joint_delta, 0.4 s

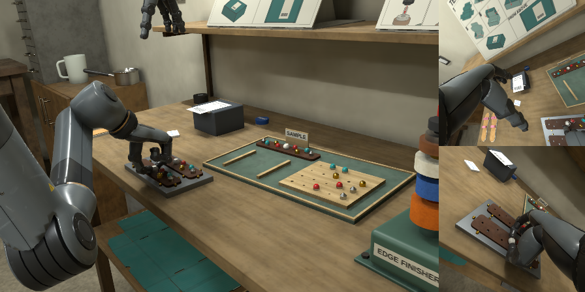R joints 5 23 -39 119 -14 -89 61, 494 -136 21, 5 -1 -100, 95 -32 5, 5, tips 16 30 108, 25 58 110, 6 45 63, -14 43 57. L joints 103 30 -70 68 -109 82 -120, 619 -94 323, 0 0 -100, -100 0 0, 96, tips 17 13 122, 29 -106 123, 6 -107 125, -18 -107 121. Torso joints 649. Camera -114 -773 392, 75 56 -35, 57 -82 -8

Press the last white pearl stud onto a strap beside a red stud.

R508500513519511478485508t501495500i501508499m500499504r500499504
